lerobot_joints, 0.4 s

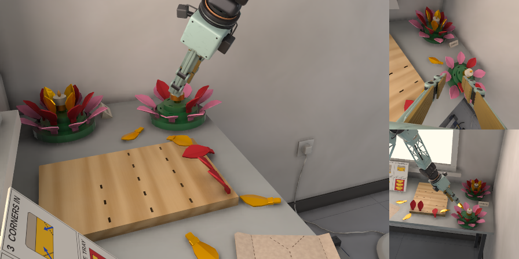R joints -8 29 123 -90 23 96, 805 -24 171, 48 -32 -81, -14 -95 29, 54. Torso joints 28. Base. Camera 465 843 506, 29 -84 -46, -94 -33 0
{"j1.pos": -8.0, "j2.pos": 29.3, "j3.pos": 122.7, "j4.pos": -90.0, "j5.pos": 22.7, "j6.pos": 95.7, "grip.pos": 30, "t1.pos": 28.0, "forward.pos": 0.0, "left.pos": 0.0, "turn_left.pos": 0.0}

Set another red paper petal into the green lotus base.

{"j1.pos": -15.2, "j2.pos": 27.9, "j3.pos": 122.9, "j4.pos": -68.4, "j5.pos": 26.0, "j6.pos": 65.2, "grip.pos": 30, "t1.pos": 28.0, "forward.pos": 0.0, "left.pos": 0.0, "turn_left.pos": 0.0}
